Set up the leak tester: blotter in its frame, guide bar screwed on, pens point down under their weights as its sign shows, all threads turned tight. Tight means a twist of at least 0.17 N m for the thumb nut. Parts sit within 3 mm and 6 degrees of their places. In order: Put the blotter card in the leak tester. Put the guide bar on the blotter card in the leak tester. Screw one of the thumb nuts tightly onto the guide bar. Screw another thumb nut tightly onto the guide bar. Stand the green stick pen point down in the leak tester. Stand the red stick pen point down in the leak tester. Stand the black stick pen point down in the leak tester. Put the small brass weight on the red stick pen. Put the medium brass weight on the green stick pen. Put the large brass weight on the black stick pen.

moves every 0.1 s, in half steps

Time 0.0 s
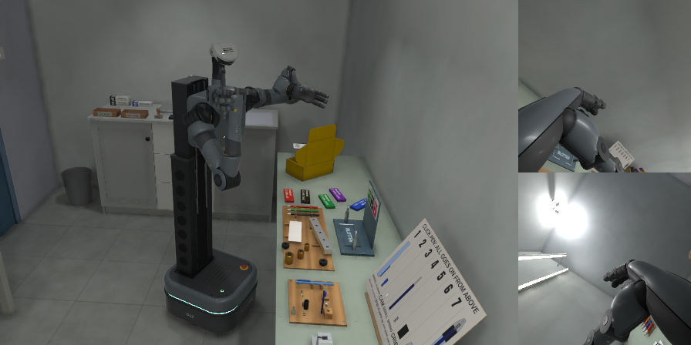C524 R491579579582483445443495418096t517487622i529606624m506607625r482607621e476680633 L564605694512489401404472491096t517513622i529394624m506393625r482393621e550636818

hold
R500496500 L500496500
R500486500e500486500 L500486500e500486500
R500472500e498472501 L500472500e500472500
R498460501e500460500 L498460501e500460500
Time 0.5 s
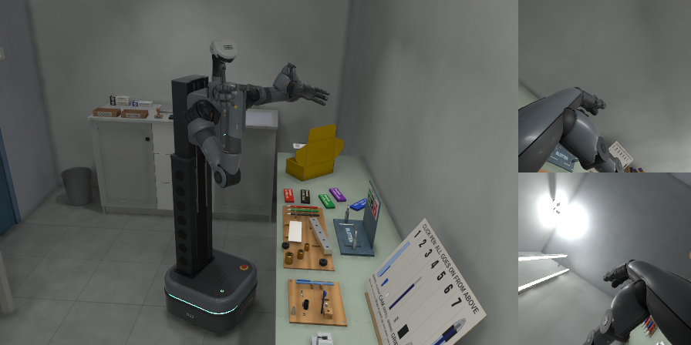C524 R491575579582483445443495418096t517487622i529606624m506607625r482607621e476676633 L564600694512489401404472491096t517513622i529394624m506393625r482393621e550633817

R498450501e504450495 L498450501e501456497
R498446501e506448494 L500446500e502454496
R500454500e502454499 L500452500e502456499
R500460500e498460501 L500458500e498456501
R500460500e498460501 L500460500e498458501
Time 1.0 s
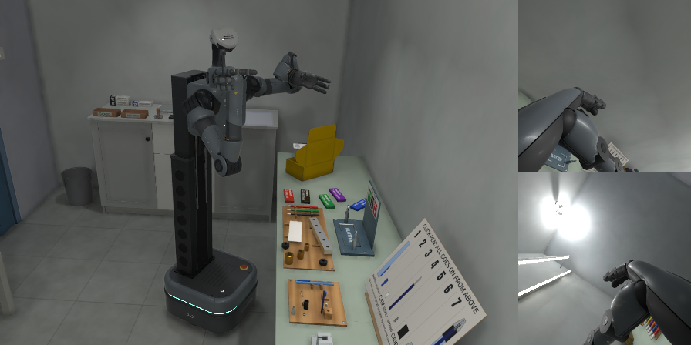C524 R491562579582483445443495418096t517487622i529606624m506607625r482607621e477664632 L564588694512489401404472491096t517513622i529394624m506393625r482393621e550621817

R498458501e500458500 L500458500e500458500
R500458500e500460500 L500460500e500460500
R500458500e500458500 L500460500e500460500
R500458500e500458500 L500458500e500458500
R500460500e498460501 L498460501e500458500
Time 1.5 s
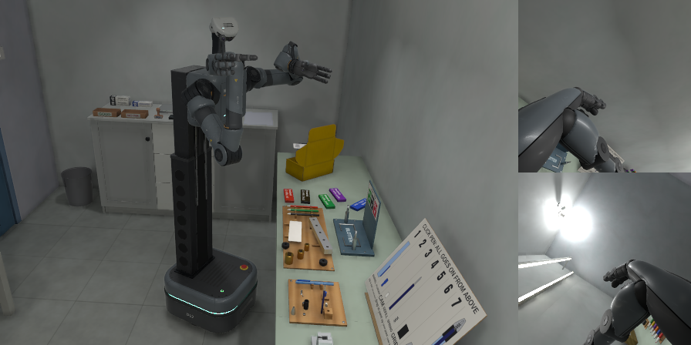C524 R491551579582483445443495418096t517487622i529606624m506607625r482607621e477652632 L564576694512489401404472491096t517513622i529394624m506393625r482393621e550610817

R500460500e500460500 L498458501e500458500
R500462500e499462503 L500460500e500460500
R498472501e493472508 L500472500e498464504
R500486500e493486508 L500486500e498478504
hold
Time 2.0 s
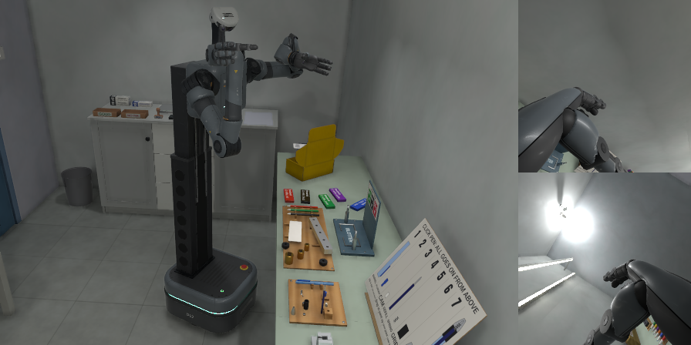C524 R491544579582483445443495418096t517487622i529606624m506607625r482607621e476644633 L564569694512489401404472491096t517513622i529394624m506393625r482393621e550600818

hold
hold
R500498500
hold
L498500501 B500500497
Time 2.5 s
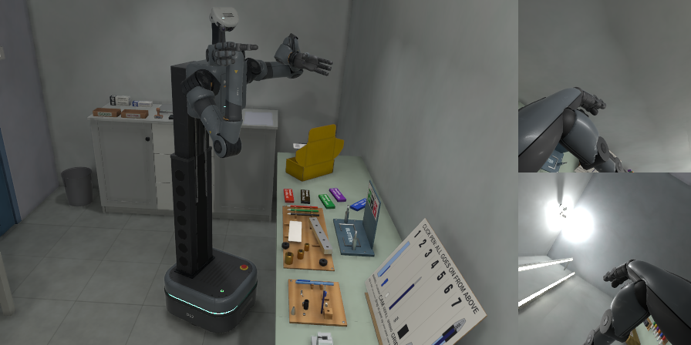C524 R491544579582483445443495418096t517487622i529606624m506607625r482607621e476644633 L564569694512489401404472491096t517513622i529394624m506393625r482393621e550600818

B500500491
B500500482
B500500472
R496500498 L498498497 B500500463
R495500496 L497498495 B500500456
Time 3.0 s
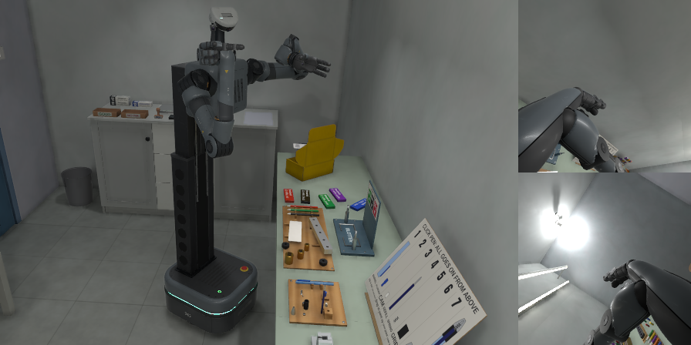C524 R476544576576483437436495423096t517487622i529606624m506607625r482607621e468644631 L560569684503489401404472500096t517513622i529394623m506393625r482393621e556600810

B500500449
R497500499 B500500443
B500500437
B500500432
R497500499 B500500427
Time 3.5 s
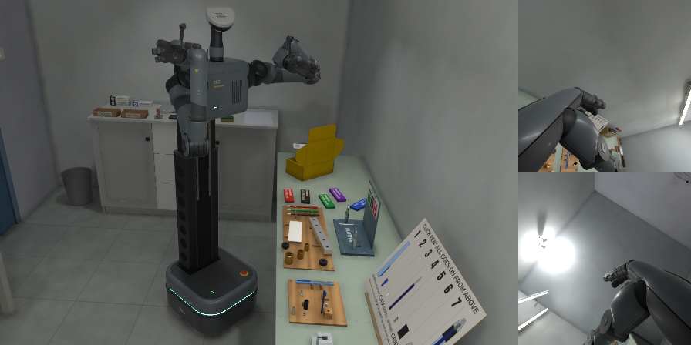C524 R439544573560483422420495440096t517487622i529606624m506607625r482607621e445644629 L545569659481489402407472522096t517513622i529394623m506393625r482393621e570600784

L497500499 B500500422
B500500419
L497500499 B500500416
B500500416
B500500415
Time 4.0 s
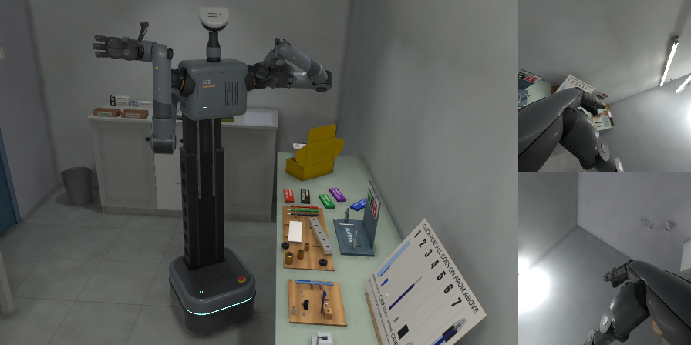C524 R391544583534483407406495467096t517487622i529606624m506607625r482607621e414644634 L517569633452489413417472549096t517513622i529394623m506393625r482393621e579600745

R499500503 B500500416
B500500418
B500500420
B500500423
B500500427
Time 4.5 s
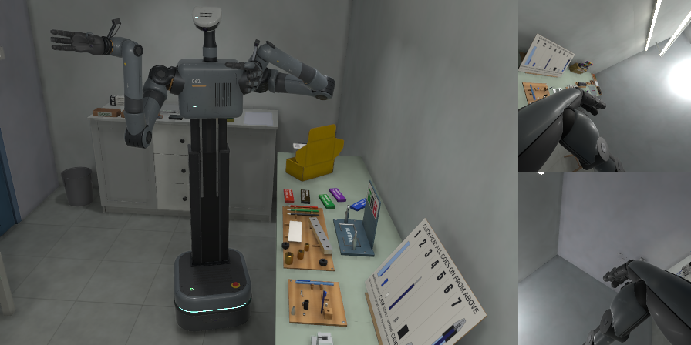C524 R348544607505483402400495496096t517487622i529606624m506607625r482607621e385644649 L484569617429489431435472571096t517513622i529394623m506393625r482393621e576600705

B500500432
B500500437
B500500443
R502498499 L503498501 B500500451
B500500459
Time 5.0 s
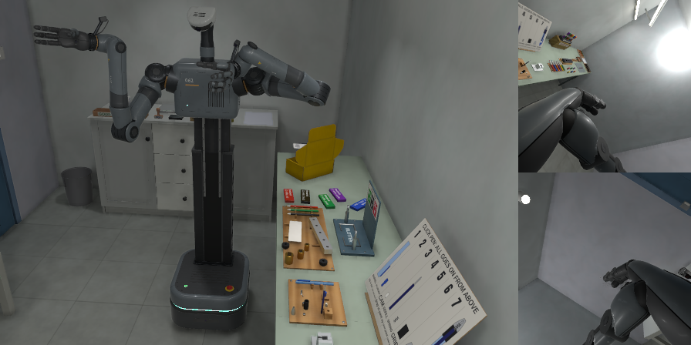C524 R323544631484483403402495517096t517487622i529606623m506607625r482607621e367644665 L458569612416489448452472583096t517513622i529394623m506393625r482393621e566600677

B500500467
B500500475
L503500501 B500500483
R503500498 L504500500 B500500491
B502500498
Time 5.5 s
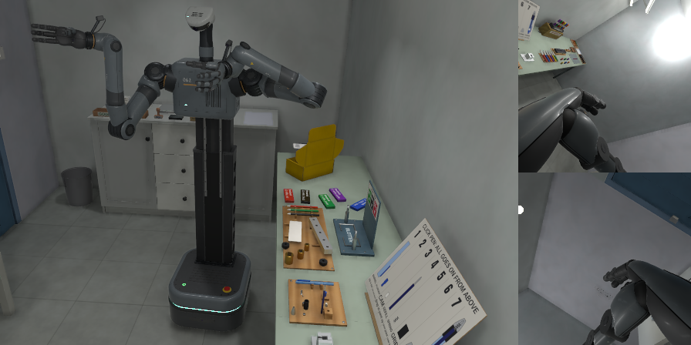C524 R316544640477483404403495524096t517487622i529606623m506607625r482607621e362644672 L449569612412489454458472586096t517513622i529394623m506393625r482393621e560600668

L503500501 B509500500
B518500501
B527500500
B535500500
B543500500
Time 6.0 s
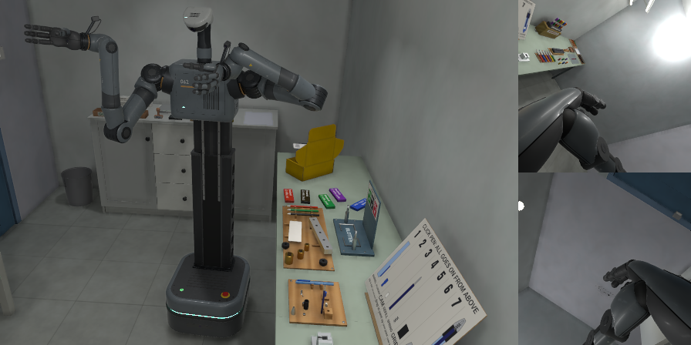C524 R315544627477483404403495524096t517487622i529606623m506607625r482607621e360644662 L448569599412489454458472586096t517513622i529394623m506393625r482393621e559600657

B549500500
B555500500
B560500500
B565500500
B567500500
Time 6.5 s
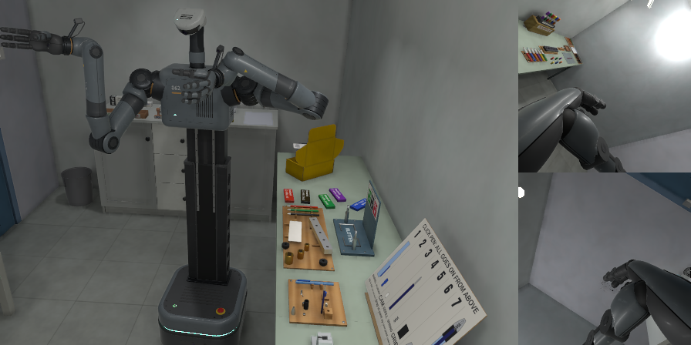C524 R311544596477483404403495524096t517487622i529606623m506607625r482607621e357644631 L445569568412489454458472586096t517513622i529394623m506393625r482393621e556600627

B569500500
B569500499
B569500499
B566500500
B564500500
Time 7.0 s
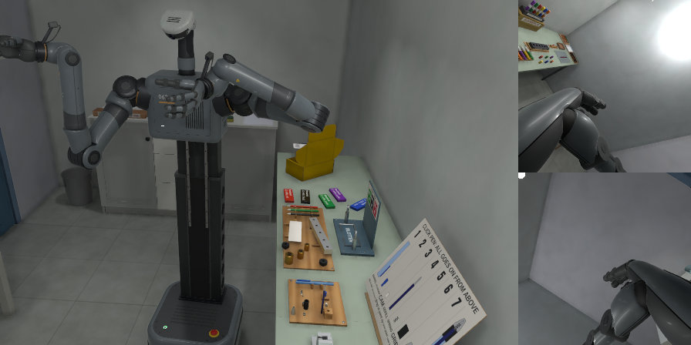C524 R307544558477483404403495524096t517487622i529606623m506607625r482607621e352644595 L440569531412489454458472586096t517513622i529394623m506393625r482393621e551600590

B560500500
B554500500
B548500500
B541500500
B534500500
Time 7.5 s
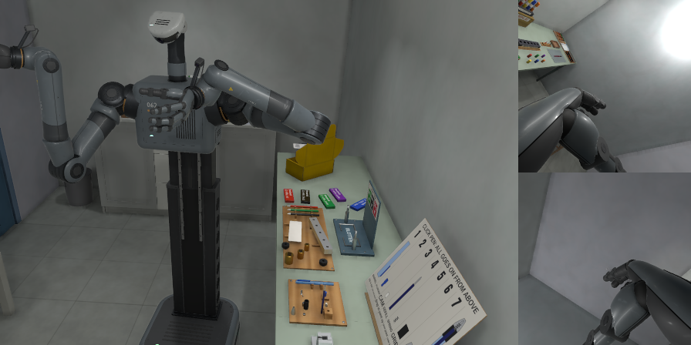C524 R303544532477483404403495524096t517487622i529606623m506607625r482607621e349644567 L437569504412489454458472586096t517513622i529394623m506393625r482393621e548600562

B525500500
B516500500
B507500500
B502500502
R502496511 B500500508
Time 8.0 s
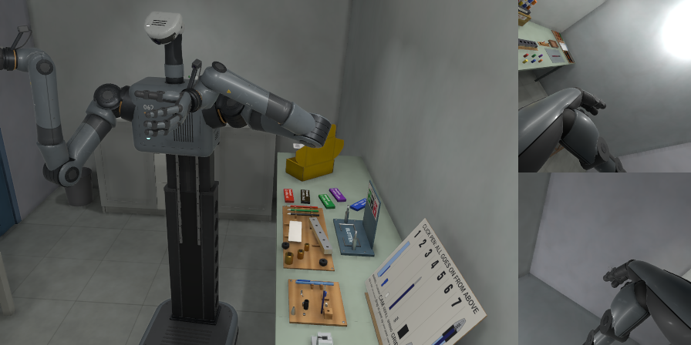C524 R303544526477483404403495524096t517487622i529606623m506607625r482607621e348644559 L436569499412489454458472586096t517513622i529394624m506393625r482393621e547600555

B499500516
B500500524
R503500494 L504502495 B500500531
B500500537
B500500543
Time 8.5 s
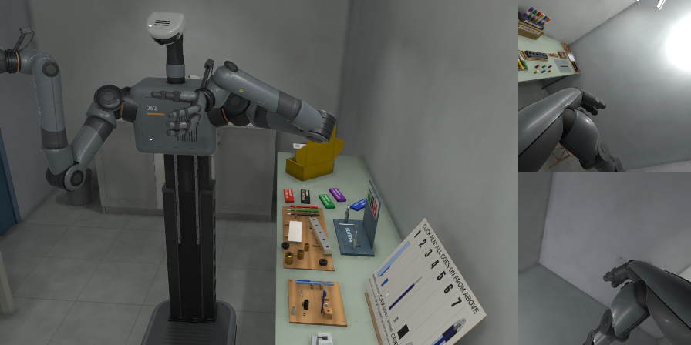C524 R314544512487483402401495514096t517487622i529606623m506607625r482607621e354644552 L450569499418489445449472581096t517513622i529394623m506393625r482393621e553600566

R502498503 B500500549
B500500554
B500500559
R503500498 B500500564
B500500570
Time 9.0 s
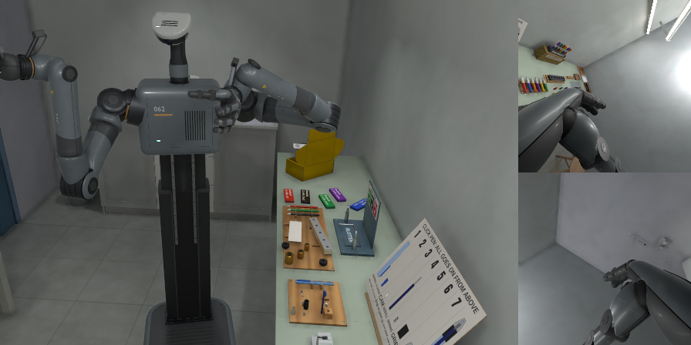C524 R341544489509483402400495492096t517487622i529606623m506607625r482607621e371644537 L476569506431489428433472568096t517513622i529394623m506393625r482393621e562600592

B500500574
L502500503 B500500577
B500500580
B500500583
L501498502 B500500584
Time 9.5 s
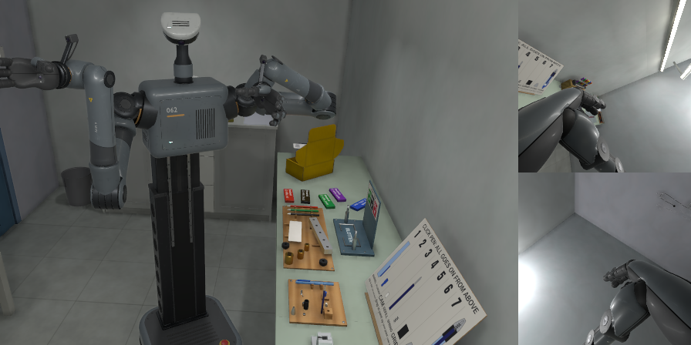C524 R383544468537483409407495463096t517487622i529606623m506607625r482607621e398644523 L508569523455489411416472546096t517513622i529394623m506393625r482393621e565600630

B500500585
B500500586
B500500586
B500500586
B500500585
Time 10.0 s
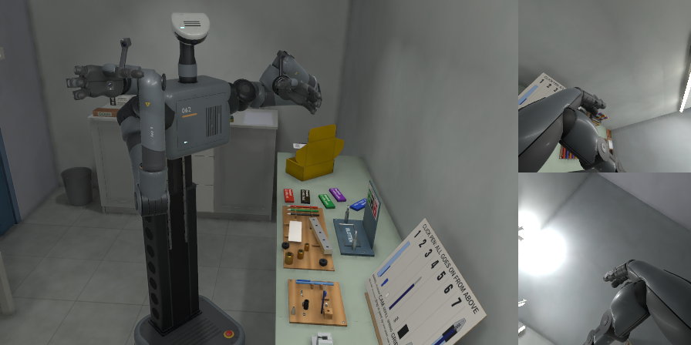C524 R435544460564483425423495436096t517487622i529606623m506607625r482607621e431644516 L535569552485489402406472517096t517513622i529394623m506393625r482393621e556600671

B500500583
B500500581
B500500578
B500500574
B500500570
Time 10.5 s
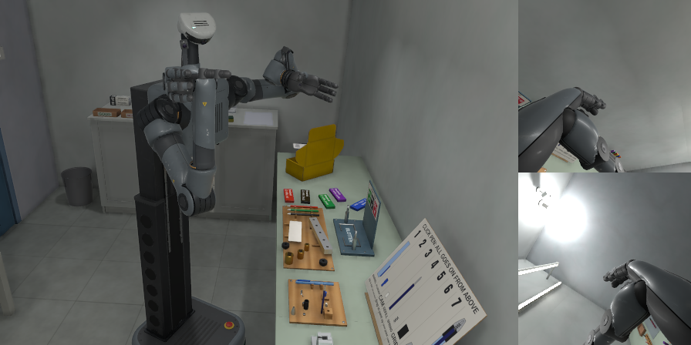C524 R481544467583483446445495417096t517487622i529606623m506607625r482607621e462644520 L551569584514489402405472489096t517513622i529394623m506393625r482393621e537600705

B500500566
B500500561
L499500498 B500500556
R497500499 B500500550
L499500498 B500500544
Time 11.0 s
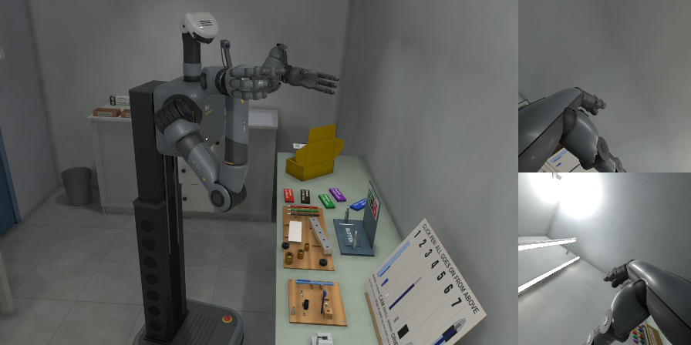C524 R513544481592483465464495407096t517487622i529606623m506607625r482607621e484644529 L557569610535489407409472469096t517513622i529394623m506393625r482393621e516600725

B500500538
B500500531
B500500524
R498500497 L498500497 B500500517
R496500498 L500500496 B500500511
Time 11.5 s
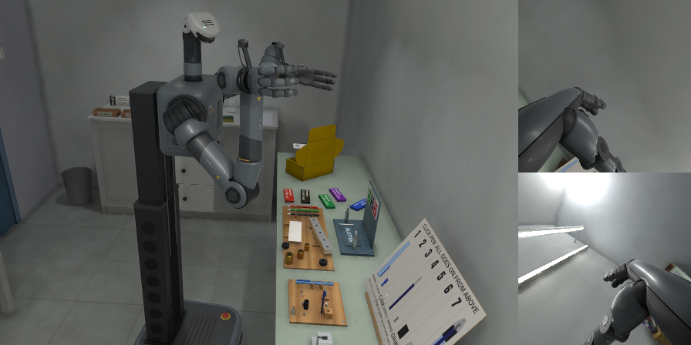C524 R526544489595483474473495404096t517487622i529606623m506607625r482607621e494644535 L557569621544489411412472461096t517513622i529394623m506393625r482393621e505600733

hold
R499500498
hold
hold
hold
hold
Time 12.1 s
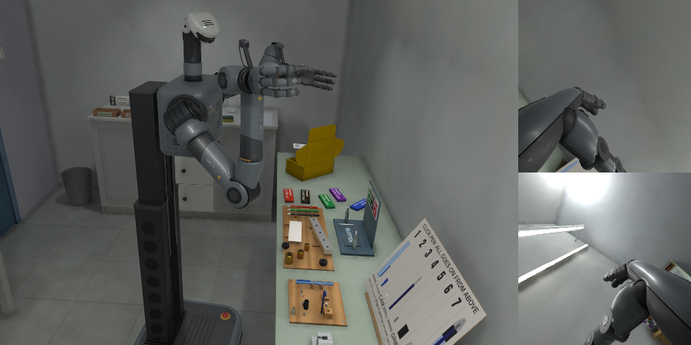C524 R526544489595483474473495404096t517487622i529606623m506607625r482607621e495644535 L558569622544489411413472460096t517513622i529394623m506393625r482393621e504600734

R506496506495500503500
R522488517480500509500e484504484
R545480534463502519500e468510468
R572484556444500528500e451512455
R601500578430498538500e435512443
